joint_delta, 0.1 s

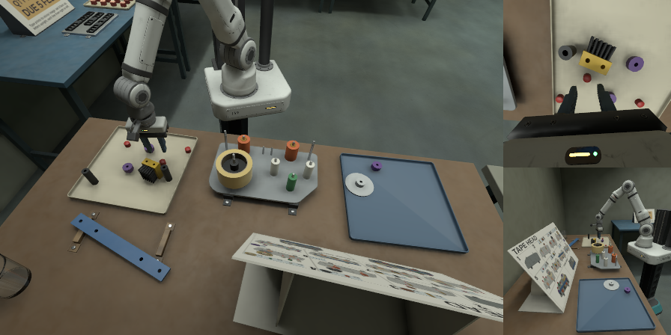R joints 49 24 117 0 39 -37, 361 -347 89, 0 0 -100, -20 -98 0, 37. Torso joints 585. Base. Camera 980 -186 721, -59 16 -79, 24 97 2

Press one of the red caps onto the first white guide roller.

R502529510505458494500 B500500500
